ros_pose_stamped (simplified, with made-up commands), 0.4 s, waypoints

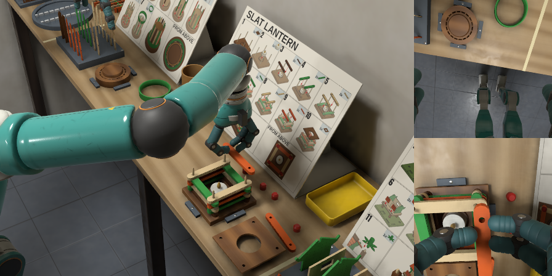R 551 -352 101, 0 0 -100, 99 -12 0, 10, tips 0 -14 130, 12 13 131, -12 13 131. L 509 129 263, 0 0 -100, 0 -100 0, 126, tips 0 75 145, 12 -74 147, -12 -74 147. Base. Camera -110 -1078 953, 49 60 -64, 77 -63 0
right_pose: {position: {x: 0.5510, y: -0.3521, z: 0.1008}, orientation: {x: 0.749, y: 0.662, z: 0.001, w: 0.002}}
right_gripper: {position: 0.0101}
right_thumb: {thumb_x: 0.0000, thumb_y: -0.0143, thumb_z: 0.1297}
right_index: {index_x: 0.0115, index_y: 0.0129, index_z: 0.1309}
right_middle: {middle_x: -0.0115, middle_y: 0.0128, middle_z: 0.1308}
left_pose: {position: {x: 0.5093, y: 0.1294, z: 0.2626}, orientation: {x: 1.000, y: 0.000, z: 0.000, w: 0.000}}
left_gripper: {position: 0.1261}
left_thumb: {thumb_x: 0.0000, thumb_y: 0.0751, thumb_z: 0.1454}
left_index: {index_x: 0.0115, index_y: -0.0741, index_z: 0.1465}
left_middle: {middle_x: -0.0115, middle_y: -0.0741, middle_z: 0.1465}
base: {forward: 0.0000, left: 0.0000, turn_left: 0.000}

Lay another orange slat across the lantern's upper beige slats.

right_pose: {position: {x: 0.5428, y: -0.3509, z: 0.0831}, orientation: {x: 0.750, y: 0.661, z: 0.001, w: 0.001}}
right_gripper: {position: 0.0000}
right_thumb: {thumb_x: 0.0000, thumb_y: -0.0105, thumb_z: 0.1274}
right_index: {index_x: 0.0115, index_y: 0.0100, index_z: 0.1292}
right_middle: {middle_x: -0.0115, middle_y: 0.0109, middle_z: 0.1298}
left_pose: {position: {x: 0.5090, y: 0.1295, z: 0.2626}, orientation: {x: 1.000, y: 0.000, z: 0.000, w: 0.000}}
